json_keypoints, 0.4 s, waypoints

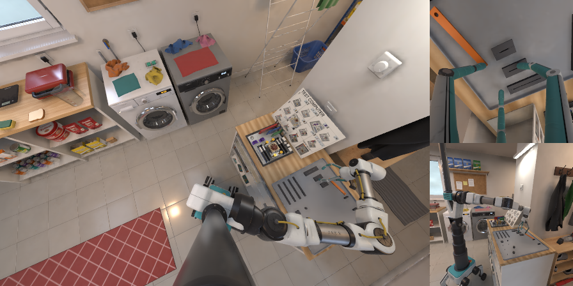R 459 -657 28, 2 13 -99, 13 98 13, 84, tips 0 -48 200, 42 24 200, -42 24 199. Base. Camera 34 8 1064, 34 14 -93, 37 -93 -1
{"arm": {"points": [456.1, -671.6, 146.5, 452.2, -707.4, 20.9, 465.2, -605.6, 34.1], "thumb": [0.0, -48.1, 199.7], "index": [41.7, 24.3, 199.6], "middle": [-41.9, 23.7, 199.1]}, "base": [0.0, 0.0, 0.000]}

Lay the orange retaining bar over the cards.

{"arm": {"points": [456.5, -656.0, 145.8, 452.5, -690.7, 19.8, 465.5, -588.9, 34.0], "thumb": [0.0, -46.9, 199.9], "index": [41.9, 24.6, 199.6], "middle": [-41.7, 24.0, 199.3]}}
